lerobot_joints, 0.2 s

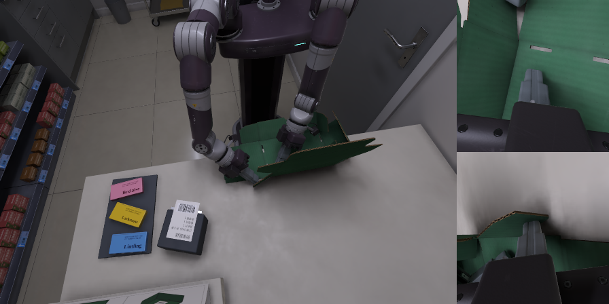R joints 17 71 4 87 -91 -46 91, 559 -172 887, 40 64 -66, 1 -72 -69, 0. L joints -26 48 36 83 -20 -27 -44, 504 -67 881, 48 -41 -77, -87 -10 -49, 0. Torso joints 801. Base. Camera 852 -238 1605, -50 -1 -87, 13 99 -9
{"right_j1.pos": 16.8, "right_j2.pos": 71.1, "right_j3.pos": 4.0, "right_j4.pos": 87.2, "right_j5.pos": -91.2, "right_j6.pos": -46.2, "right_j7.pos": 90.9, "right_grip.pos": 0, "left_j1.pos": -25.9, "left_j2.pos": 48.4, "left_j3.pos": 36.2, "left_j4.pos": 82.8, "left_j5.pos": -20.3, "left_j6.pos": -27.3, "left_j7.pos": -43.6, "left_grip.pos": 0, "t1.pos": 801.1, "forward.pos": 0.0, "left.pos": 0.0, "turn_left.pos": 0.0}

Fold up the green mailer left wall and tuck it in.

{"right_j1.pos": 14.9, "right_j2.pos": 77.0, "right_j3.pos": 0.0, "right_j4.pos": 78.7, "right_j5.pos": -98.7, "right_j6.pos": -49.6, "right_j7.pos": 103.4, "right_grip.pos": 0, "left_j1.pos": -26.0, "left_j2.pos": 49.1, "left_j3.pos": 36.1, "left_j4.pos": 82.4, "left_j5.pos": -20.6, "left_j6.pos": -27.1, "left_j7.pos": -43.2, "left_grip.pos": 0, "t1.pos": 800.6, "forward.pos": -0.2, "left.pos": 0.0, "turn_left.pos": 0.0}
